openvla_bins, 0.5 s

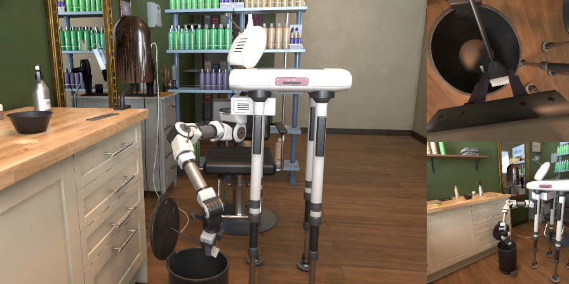R -10 415 1476, -3 80 60, 36 -55 75, 43. Camera 1153, 0 -97 -22

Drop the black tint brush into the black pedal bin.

121 143 132 125 125 135 169
